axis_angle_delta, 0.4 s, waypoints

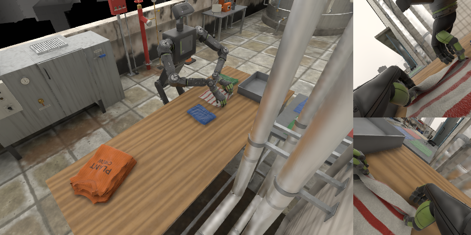R 589 -85 30, -3 10 -99, 99 15 -1, 43, tips 15 18 124, 22 76 125, 4 76 125, -12 77 122, -28 79 110. L 566 76 39, 69 -13 -72, -70 14 -70, 4, tips 15 -37 124, 18 -56 125, 5 -56 126, -13 -50 122, -28 -51 109. Base. Camera 1288 -1254 1113, -54 49 -68, 70 71 -4

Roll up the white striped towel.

right position: 0.2 0.0 -0.5; rotation: 0.01 1.00 0.01 12.1; gripper: 4.1; thumb: 0.0 0.3 0.0; index: -0.1 -0.1 0.0; middle: 0.0 0.0 0.0; ring: 0.0 -0.5 0.0; little: 0.0 -0.5 0.0
left position: 0.0 0.0 0.0; gripper: 0.0; thumb: 0.4 -3.0 -1.4; index: 0.2 1.8 -0.7; middle: 0.0 1.0 -0.5; ring: 0.1 0.2 0.0; little: 0.0 0.0 0.0
base: 0.0 0.0 0.0
